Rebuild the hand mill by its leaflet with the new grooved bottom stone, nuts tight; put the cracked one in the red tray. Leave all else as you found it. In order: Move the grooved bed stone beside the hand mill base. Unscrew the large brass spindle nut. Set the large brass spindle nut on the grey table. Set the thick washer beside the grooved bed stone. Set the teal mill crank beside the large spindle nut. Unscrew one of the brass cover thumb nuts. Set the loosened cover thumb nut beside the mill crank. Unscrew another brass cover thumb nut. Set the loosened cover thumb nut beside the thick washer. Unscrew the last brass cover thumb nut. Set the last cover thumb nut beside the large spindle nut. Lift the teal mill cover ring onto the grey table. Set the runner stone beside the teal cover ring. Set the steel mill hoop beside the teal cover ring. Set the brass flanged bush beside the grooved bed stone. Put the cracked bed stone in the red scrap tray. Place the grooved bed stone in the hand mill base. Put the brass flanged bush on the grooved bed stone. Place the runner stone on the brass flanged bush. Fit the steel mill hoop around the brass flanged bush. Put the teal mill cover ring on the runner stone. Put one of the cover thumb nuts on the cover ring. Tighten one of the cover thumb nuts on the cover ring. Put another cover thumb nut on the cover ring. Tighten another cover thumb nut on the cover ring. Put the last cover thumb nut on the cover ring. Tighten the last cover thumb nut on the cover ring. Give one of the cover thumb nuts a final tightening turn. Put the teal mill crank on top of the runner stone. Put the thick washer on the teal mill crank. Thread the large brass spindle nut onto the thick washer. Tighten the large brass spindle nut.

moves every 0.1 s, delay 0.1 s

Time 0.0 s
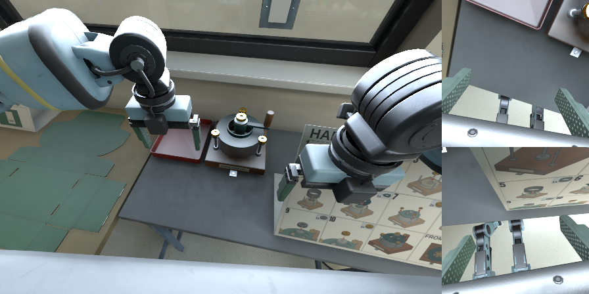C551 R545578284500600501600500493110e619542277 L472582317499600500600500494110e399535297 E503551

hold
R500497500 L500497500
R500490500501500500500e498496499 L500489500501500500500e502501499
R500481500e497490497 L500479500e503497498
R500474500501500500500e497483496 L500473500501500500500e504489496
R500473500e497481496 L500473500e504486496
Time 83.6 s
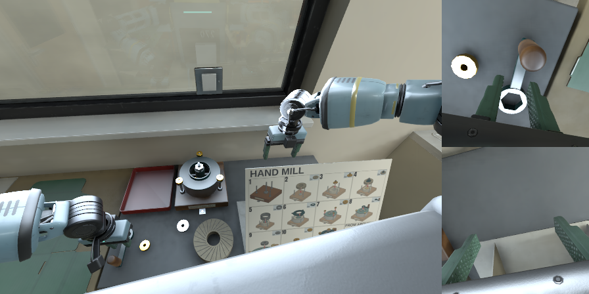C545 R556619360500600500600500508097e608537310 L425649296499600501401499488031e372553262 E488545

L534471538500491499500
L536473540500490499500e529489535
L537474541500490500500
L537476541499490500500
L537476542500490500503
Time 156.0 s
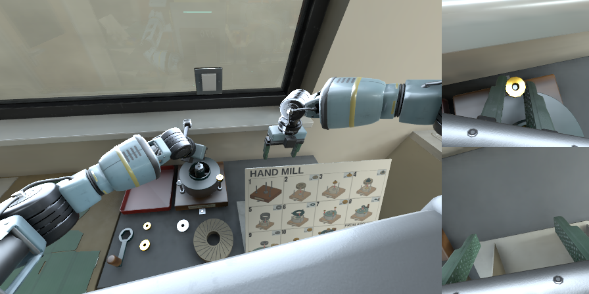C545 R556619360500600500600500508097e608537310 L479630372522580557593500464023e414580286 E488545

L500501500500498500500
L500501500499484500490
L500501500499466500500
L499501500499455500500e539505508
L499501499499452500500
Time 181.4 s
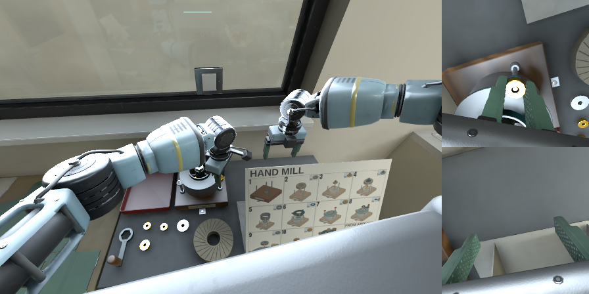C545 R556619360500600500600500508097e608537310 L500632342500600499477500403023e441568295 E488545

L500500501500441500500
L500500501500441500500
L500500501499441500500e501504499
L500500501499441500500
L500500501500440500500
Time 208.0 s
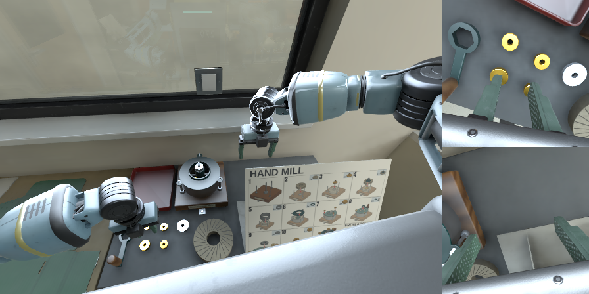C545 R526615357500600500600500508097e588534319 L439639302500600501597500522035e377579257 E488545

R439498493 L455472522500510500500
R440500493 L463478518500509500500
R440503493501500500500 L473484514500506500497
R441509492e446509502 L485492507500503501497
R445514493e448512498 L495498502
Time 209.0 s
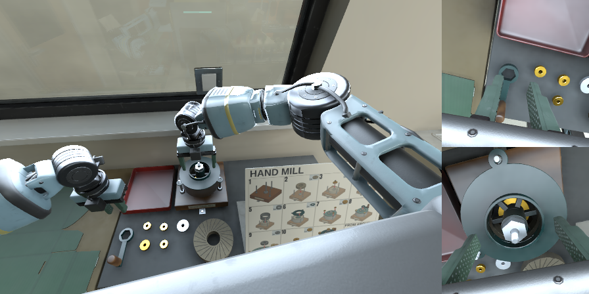C545 R481624351500600500600500508097e547544322 L422628310500600500600500509032e370570253 E488545

hold
R500508501
R499516502500499501500
R499518501
R500512501
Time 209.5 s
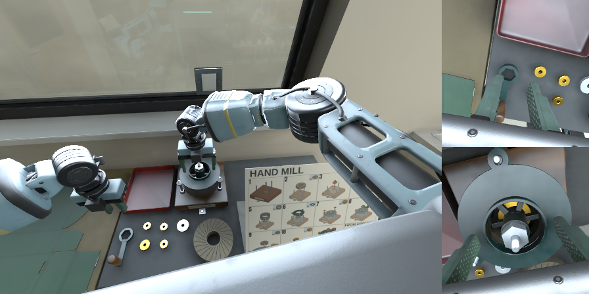C545 R481629352500600500600501509097e547547322 L422629310500600500600500509032e370570253 E488545

R500507500
hold
hold
hold
R501500500500500500477
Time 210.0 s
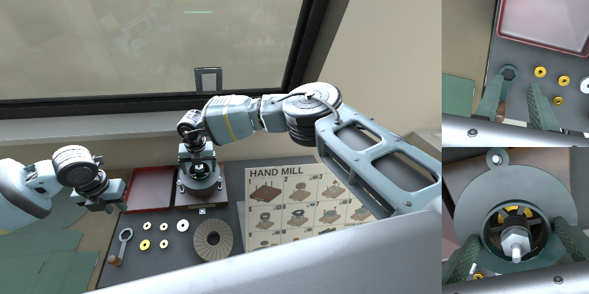C545 R481631352500600500600500509097e546548322 L422628310500600500600500509032e370570254 E488545

hold
hold
hold
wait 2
R500488500
R500476500
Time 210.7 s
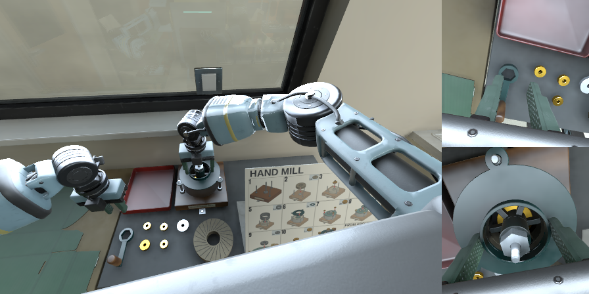C545 R481631352500600500600500509083e547547322 L422629310500600500600500509032e370570254 E488545

R500462501
R502457501500502500500
R515461504500509499500
R530474507500517499500
R546492511500526500500e539486502
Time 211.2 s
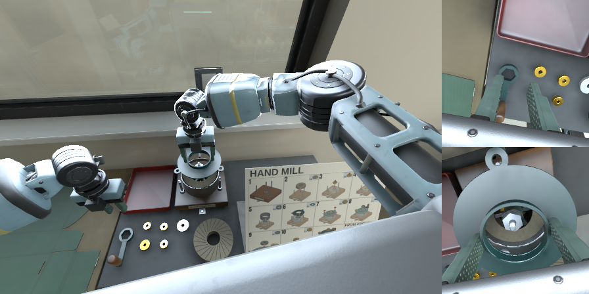C545 R486612353500600500600500500083e555536322 L422629310500600500600500509032e371570254 E488545

R556507513500532500500e544493501
R558520513500534500500e543502500
R555528513499533500500e538509499
R550534512499530500500
R546539511500527499500
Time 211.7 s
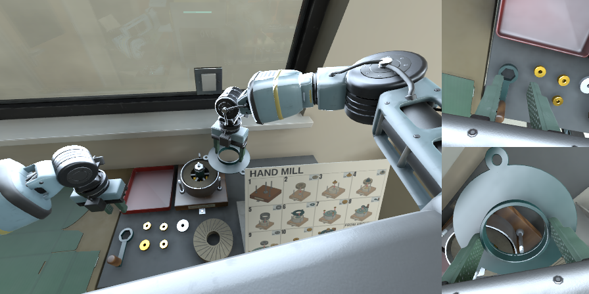C545 R514620360499600499583500444083e576537322 L422628310500600500600500509032e370570253 E488545

R541547509500523499500
R533551507500519500500
R522550505501513500500
R512545503501507500500
R504534501
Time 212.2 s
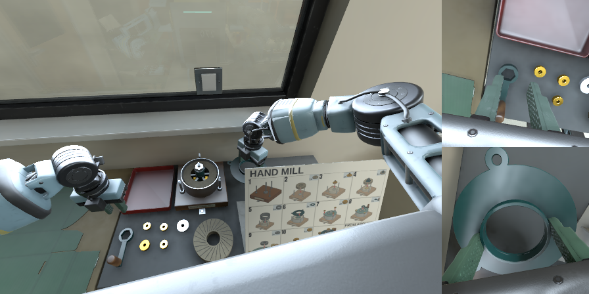C545 R532646364500600499558500419083e581552321 L422628310500600500600500509032e370570253 E488545

R500522500
R499513500500500500500
R500510499e494504500
R499505500
R500503499
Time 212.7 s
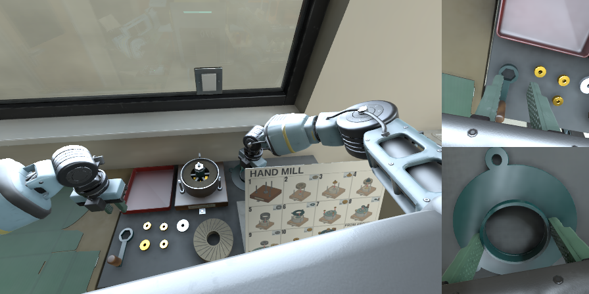C545 R532656364499600500557500418083e578557321 L422628311500600500600500509032e370570254 E488545

hold
hold
R500500500500500500500
hold
hold
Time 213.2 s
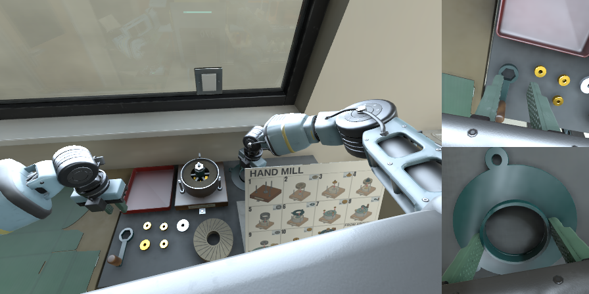C545 R532656364499600500557500418083e579557321 L422629310500600500600500509032e370570254 E488545

hold
hold
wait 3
R500499500500500500515
R500500500
hold
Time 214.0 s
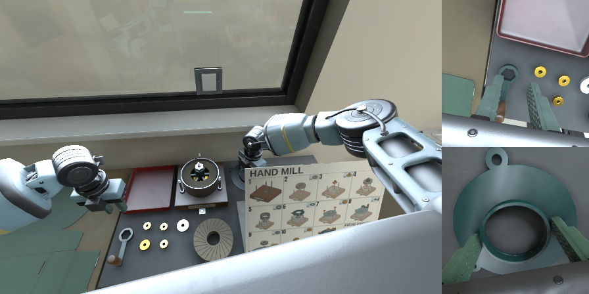C545 R532655364499600500557500418098e579557321 L422629311500600500600500509032e370570254 E488545

hold
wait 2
R500490499
R497479498499498499493
R486466497500491500500
R473460493500484500489
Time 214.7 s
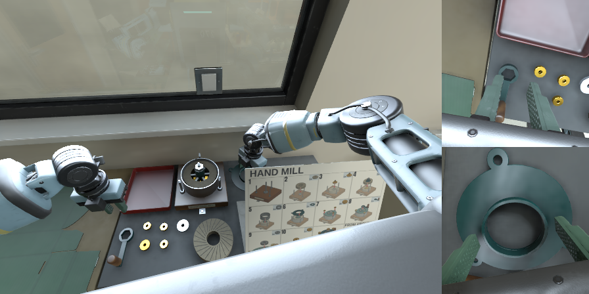C545 R531649364500600499560500420091e579552322 L422628311500600500600500509032e370570254 E488545

R464457491500479500500
R458459490499476500490
R455460490500474500500
R454462489500472500490e471481502
R451465488500471500500e467483501
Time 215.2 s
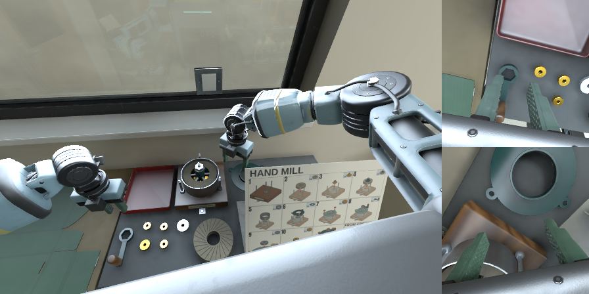C545 R510627359500600500588500452066e569540323 L422629310500600500600500509032e370570254 E488545

R450470489500471500490e464489500
R450478488499471500500e461496498
R453487489500472500500
R465503491500480500500
R482516495500489500500
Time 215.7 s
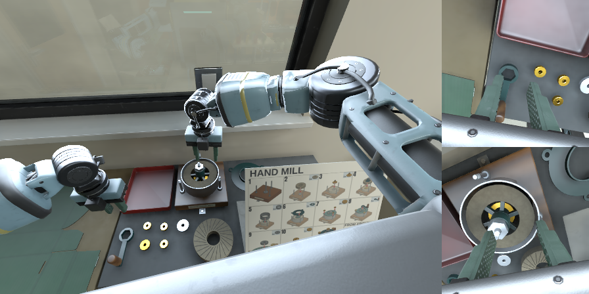C545 R484615353500600500600500503053e550539322 L422629311500600500600500509032e370570254 E488545

R494513499
R499504501500499501497
R500500501500500501497
hold
hold
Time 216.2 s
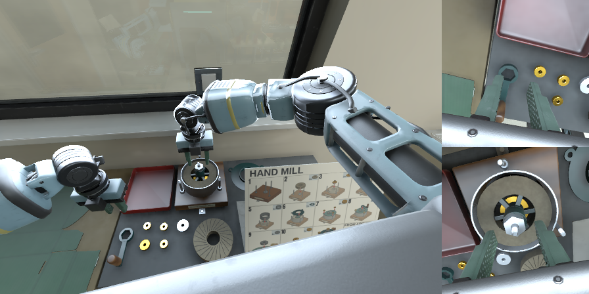C545 R481619352500600500600501509050e548541322 L422629311500600500600500509032e370570254 E488545

hold
R500507500
R499514500500501499500
R499517500
R499516500
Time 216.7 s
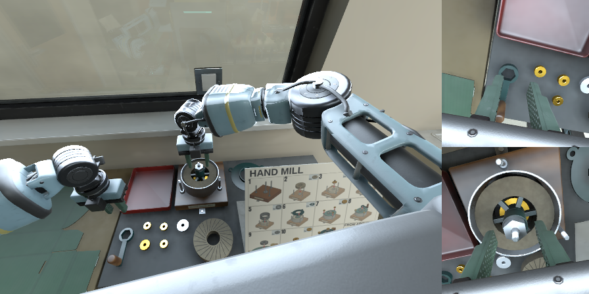C545 R481624352500600500600500508050e547544322 L422629311500600500600500509032e370570254 E488545

R500516500
R500515499
R500513500
R500510500
R500505500
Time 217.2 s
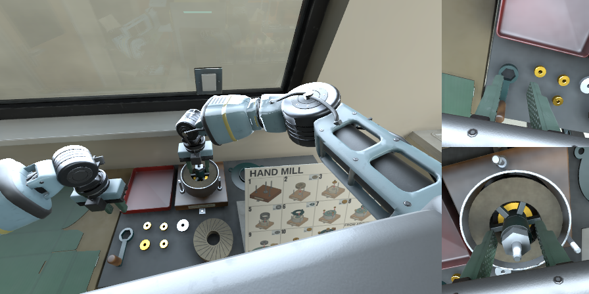C545 R481632352500600500600500508050e545549321 L422629311500600500600500509032e370570254 E488545

hold
hold
R500500500500500500469
hold
hold
hold
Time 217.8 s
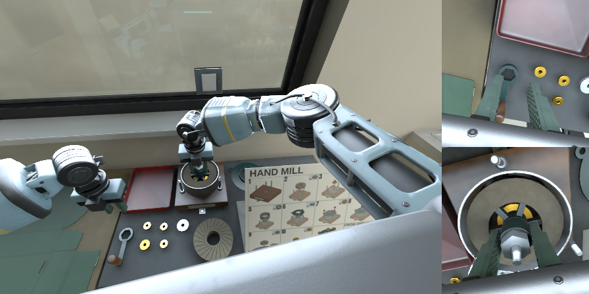C545 R481632352500600500600500508036e545549321 L422629311500600500600500509032e370570254 E488545

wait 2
R499490500
R499478500
R499462500
R499451500
R499446501e506469499
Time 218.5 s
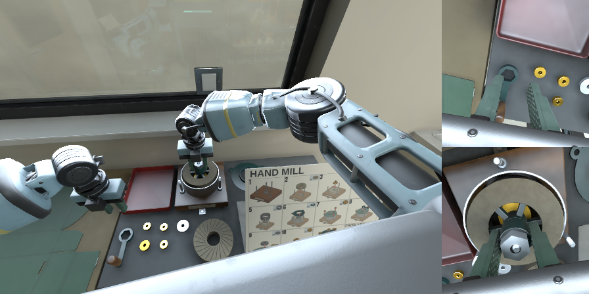C545 R481622352501600500600499508036e548542321 L422628310500600500600500509032e370570253 E488545

R501450501e506471499
R508462502e512478500
R519477503e520485501
R536492506e533491502
R550503509e544496502
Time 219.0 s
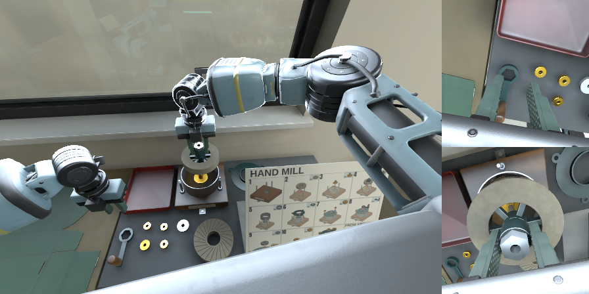C545 R487604353500600500600500508036e557532322 L422628310500600500600500509032e371570253 E488545

R558511510e548502501
R558514509e547504498
R557514508e544505496
R557516509e542507494
R556518509e539509493
